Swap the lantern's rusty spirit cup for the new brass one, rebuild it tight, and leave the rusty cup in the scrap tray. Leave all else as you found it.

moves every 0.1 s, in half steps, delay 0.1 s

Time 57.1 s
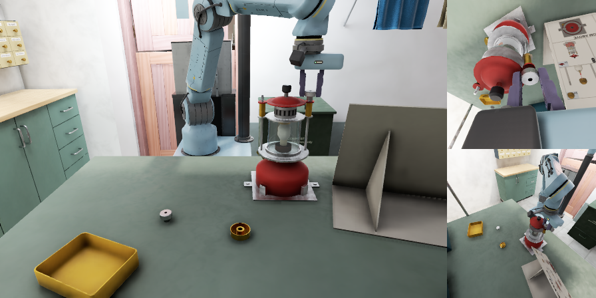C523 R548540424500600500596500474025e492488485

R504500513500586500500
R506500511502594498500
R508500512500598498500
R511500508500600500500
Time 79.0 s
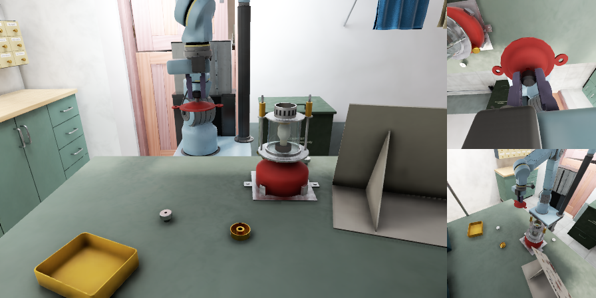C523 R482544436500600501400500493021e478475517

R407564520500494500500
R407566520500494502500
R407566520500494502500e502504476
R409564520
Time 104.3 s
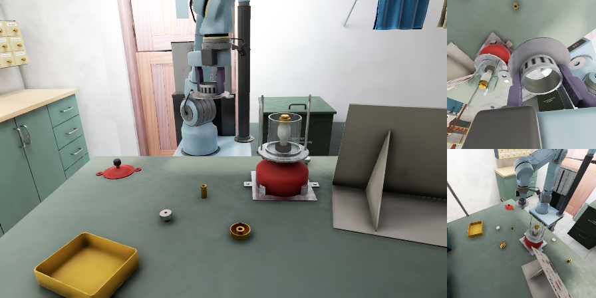C523 R494540429500600500419500559053e487477510

R425588509500536500500
R426590507500536502500
R428590507500536502500
R427588509500536500500
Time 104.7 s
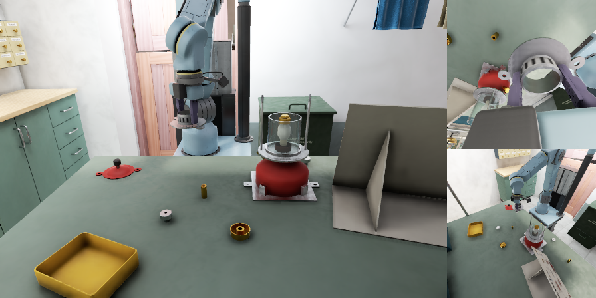C523 R477560431500600500439500579053e486478507

R428590507500536500500e516522444
R428592507500534500500
R430590508500534500500
R438582507500530500500
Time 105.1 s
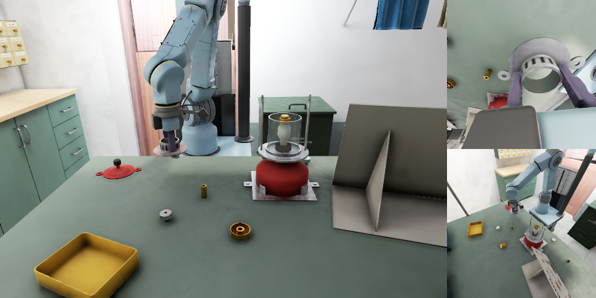C523 R461580433500600500462500593053e489482495

R454576506502522502500
R475558504502512502500
R492538501500504500500
R500524500
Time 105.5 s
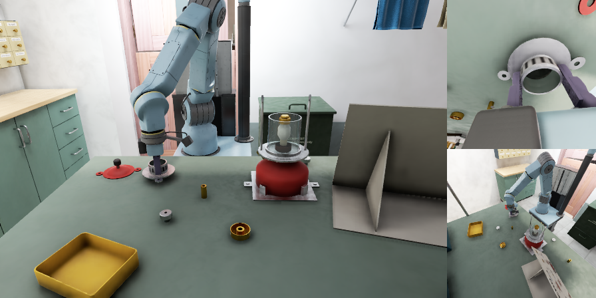C523 R450597434500600500479500598053e488489481

R500518500
R500510500
hold
hold
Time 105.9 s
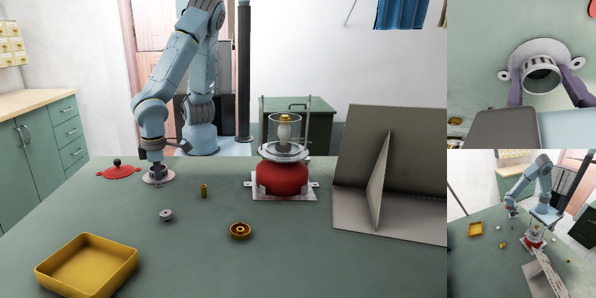C523 R450600434500600500479500598053e487491479

R500506500500500500510
hold
hold
hold
R503492496
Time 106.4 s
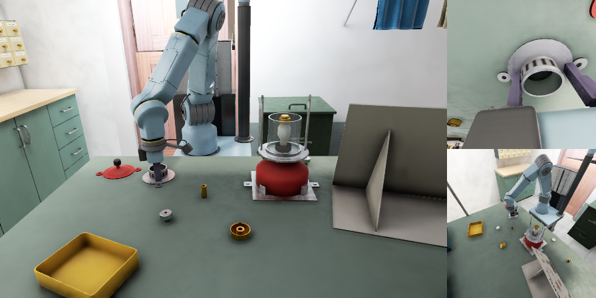C523 R450601434500600501479499598063e487491478

R503482494
R501462494
R501438496
R515430495500502500500
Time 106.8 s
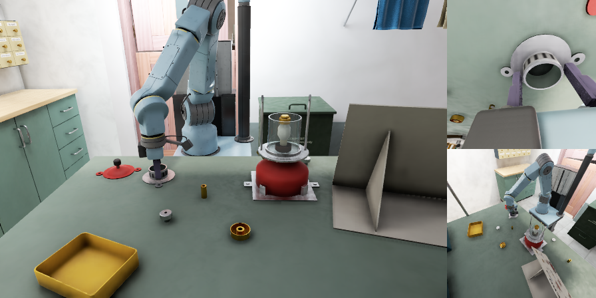C523 R450596433500600500479500598063e487489481

R539438487500504500500
R561444476500504500460
R581442470500506500460
R591440468500508500460
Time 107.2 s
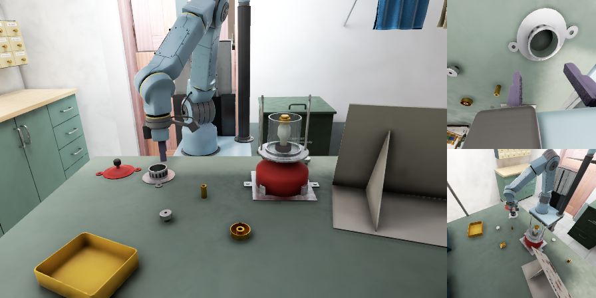C523 R458582430500600500481500598062e491485490

R594438464500508498461e539500521
R594438464500508498500
R596438464500508500500
R593438466500510500500
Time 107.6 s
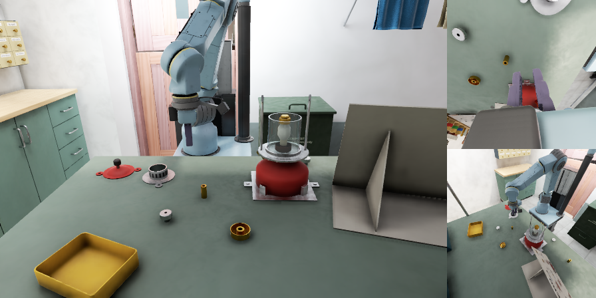C523 R479568422500600500488500599013e499484495

R591440466500508500500
R600442465500508500500
R603446470500510498500
R608456477500510498500
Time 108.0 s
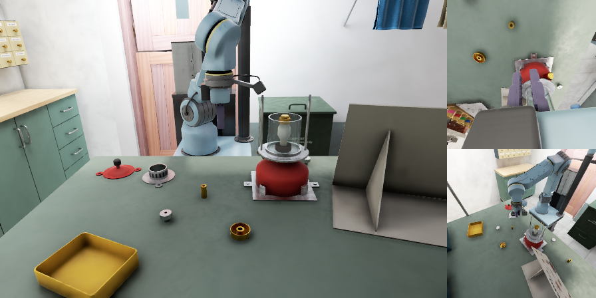C523 R500555415499600500495500600013e506487495

R611470483500508500500
R609484491500508500500
R598498499498508498500e547526498
R576506506498506498500
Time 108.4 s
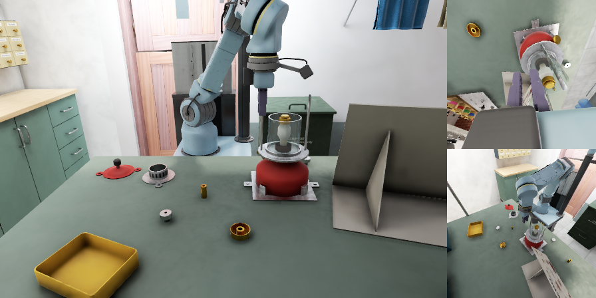C523 R524547411499600501502499600013e515492493

R552508507500504500500
R524506502
R510504502
R502502500
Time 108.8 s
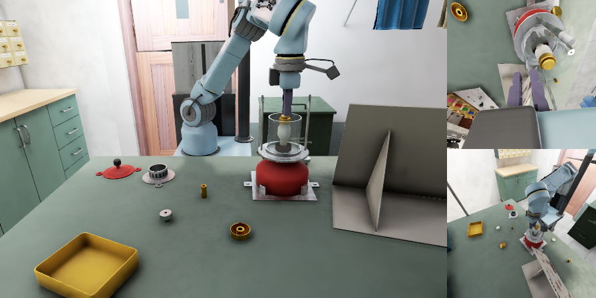C523 R536549412500600500505500600013e521496493

hold
hold
R498510500
R498520500
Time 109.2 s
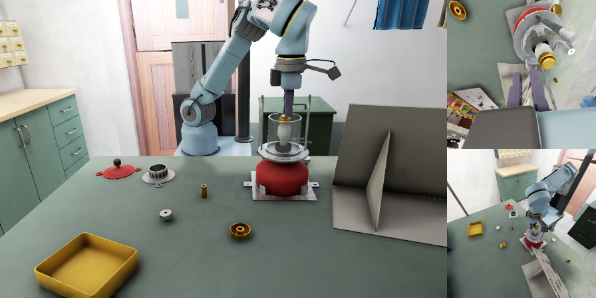C523 R537549413500600500505500600013e522496493

R500534502
R499542504
R499536504
R501522506
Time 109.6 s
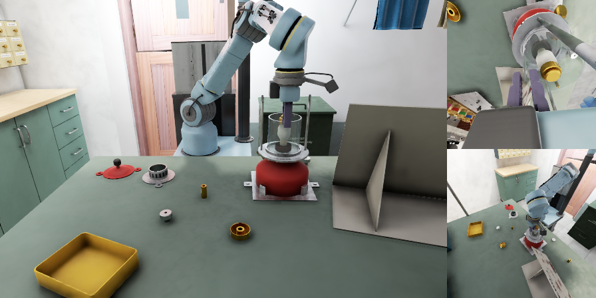C523 R536557413500600500505500600013e523496494

R501512506
hold
hold
R500500500500500500487
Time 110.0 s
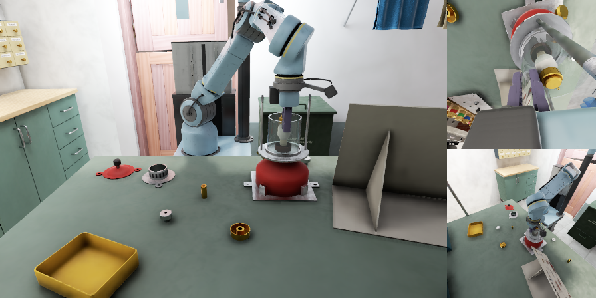C523 R536559414500600500505500600013e524496494

hold
hold
hold
hold
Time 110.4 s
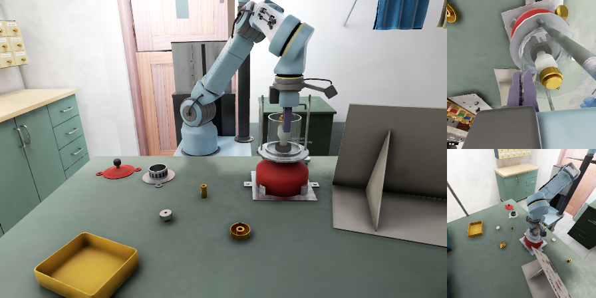C523 R536559414500600500505500600003e524497494

hold
hold
hold
R500488500
R500472500
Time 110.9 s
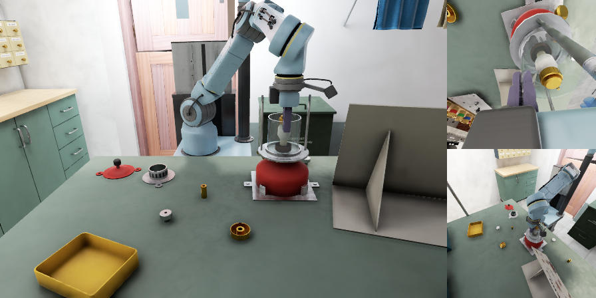C523 R536559414500600500505500600003e524497494

R498450500
R498432500
R500422500
R500418500
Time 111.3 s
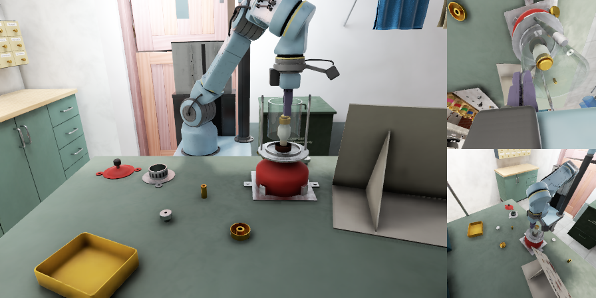C523 R536547414500600500505500600003e521495495

R498418500
R500416502
R500418500
R500422500
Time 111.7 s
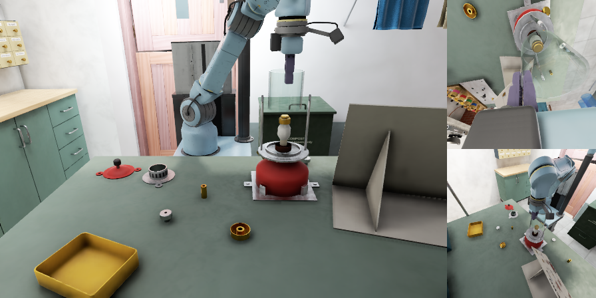C523 R536528414500600500505500600003e517493492

R500434500
R508446503
R523456508500502500500
R544464518500504500500
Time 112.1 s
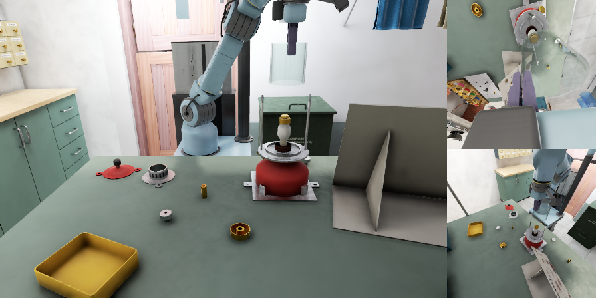C523 R538514414500600500505500600003e514495487

R570474529500506500500
R589490536500506500500
R593524537500508500500
R578554532502508500500
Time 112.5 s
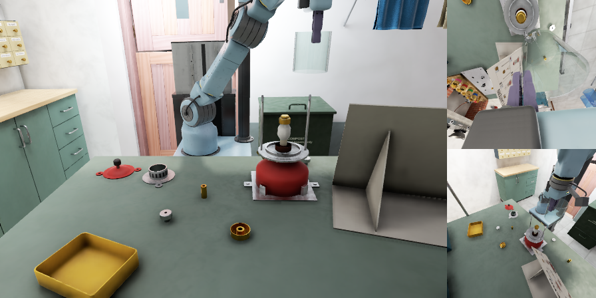C523 R554511421500600499510501600003e518500483

R563576525502508498500e552500560
R545588518500508498500e546500561
R534598514500508500500e539502554
R530608512500506500500e539508546
